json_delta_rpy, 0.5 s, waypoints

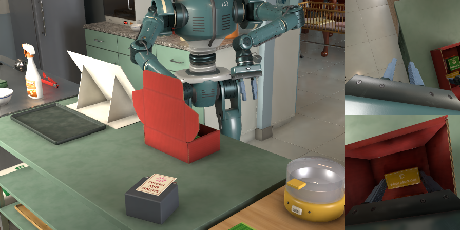R 534 -285 24, -24 -12 -96, -47 89 0, 87. L 555 12 165, 40 1 -92, 1 -100 -1, 32. Base. Camera 2217 -669 777, -91 21 -36, 23 97 -3

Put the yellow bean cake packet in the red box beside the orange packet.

{"right": {"position": {"x": 0.6, "y": -0.1, "z": -1.0}, "rotation": {"roll": 0.0, "pitch": 0.0, "yaw": 0.1}, "grip": 0.90}, "left": {"position": {"x": 0.4, "y": -0.3, "z": -0.2}, "rotation": {"roll": 0.0, "pitch": 0.1, "yaw": 0.0}}, "base": {"forward": 0.1, "left": 0.1, "turn_left": 0.0}}
